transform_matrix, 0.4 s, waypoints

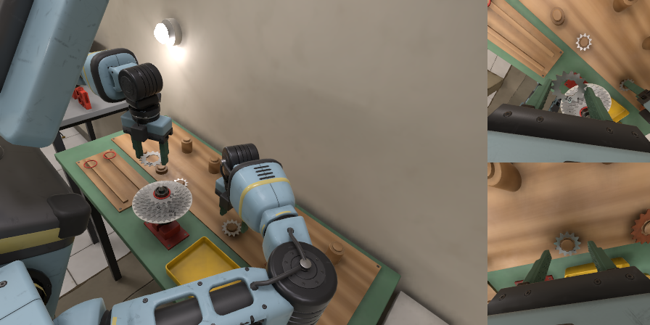R 522 -135 55, 0 0 -100, 1 -100 0, 71. L 429 95 180, 1 -1 -100, 46 -89 1, 64. Base. Camera 139 -455 652, 61 49 -62, 69 -72 10
right matrix: 1.000 0.005 0.002 0.522 0.005 -1.000 -0.004 -0.135 0.002 0.004 -1.000 0.055; gripper: 0.071
left matrix: 0.890 0.456 0.006 0.429 0.456 -0.890 -0.005 0.095 0.003 0.007 -1.000 0.180; gripper: 0.064
base: 0.000 0.000 0.000

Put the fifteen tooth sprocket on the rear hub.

right matrix: 1.000 0.005 0.003 0.522 0.005 -1.000 -0.003 -0.135 0.003 0.003 -1.000 0.055
left matrix: 0.875 0.485 0.004 0.398 0.485 -0.875 -0.008 0.014 0.000 0.009 -1.000 0.188; gripper: 0.051
